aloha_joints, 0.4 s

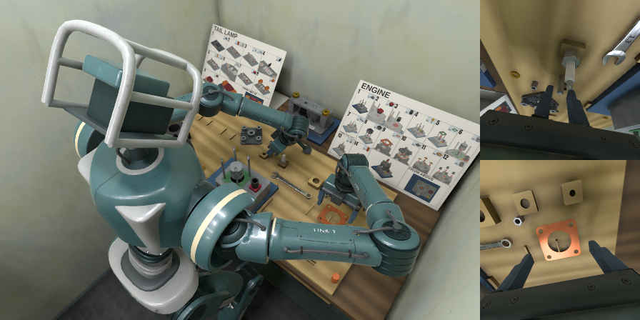R joints 95 61 -115 102 -87 75 39, 415 -317 68, -13 0 -99, 2 -100 -1, 100. L joints 87 -15 -117 47 -88 95 -28, 502 1 63, 0 50 -87, -100 0 0, 25. Torso joints 355. Base. Camera -129 -464 947, 45 46 -77, 66 -75 -7
[1.516, -0.260, -2.037, 0.826, -1.544, 1.667, -0.488, 0.23, 1.662, 1.058, -1.999, 1.788, -1.513, 1.317, 0.678, 0.91, 0.355, 0.000, 0.000, 0.000]

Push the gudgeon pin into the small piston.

[1.502, -0.265, -2.043, 0.814, -1.551, 1.656, -0.490, 0.23, 1.662, 1.058, -1.998, 1.788, -1.513, 1.317, 0.678, 0.91, 0.355, 0.000, 0.000, 0.000]
